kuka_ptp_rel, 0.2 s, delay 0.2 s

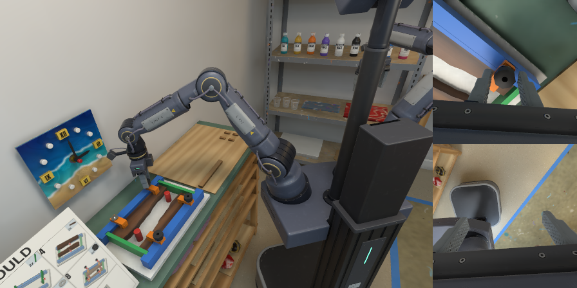R joints -19 -11 -16 100 -23 92 3, 312 -317 1136, 0 0 -100, 0 -100 0, 110. L joints 47 21 -38 78 11 65 3, 175 674 955, 0 0 -100, 100 -7 0, 39. Torso joints 495. Base. Camera -591 507 1591, 82 -12 -56, -20 -98 -7

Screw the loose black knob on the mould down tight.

L: PTP_REL {A1 -2.95, A2 1.04, A3 -4.50, A4 0.30, A5 2.33, A6 -0.17, A7 21.16}
